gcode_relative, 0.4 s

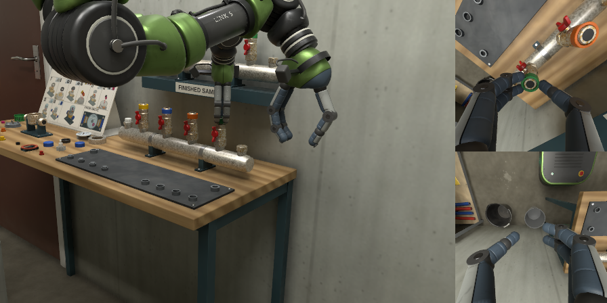R 378 -335 195, 0 0 -100, -8 100 0, 37, tips 0 -28 146, 12 27 147, -12 27 147. L 581 5 153, -1 0 -100, 76 65 0, 22, tips 0 20 145, 12 -19 147, -12 -19 146. Base. Camera -298 -688 375, 77 58 -28, 61 -79 3

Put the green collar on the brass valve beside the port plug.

T2 G91 G1 X0.5 Y0.4 Z-0.7 A0.0 B0.0 C0.0 S7.0
